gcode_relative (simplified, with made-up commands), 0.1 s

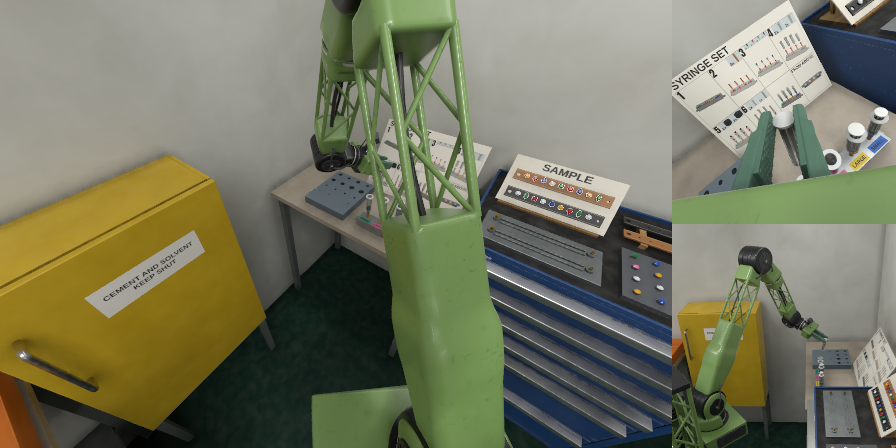R 778 -55 272, 34 -85 -40, -94 -33 -10, 21. Base. Head -5 44. Camera 22 187 741, 72 -6 -69, -9 -100 0

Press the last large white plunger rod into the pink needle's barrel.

G91 G1 X-10.6 Y-1.4 Z-3.2 A-3.4 B0.6 C-5.1 S0.0
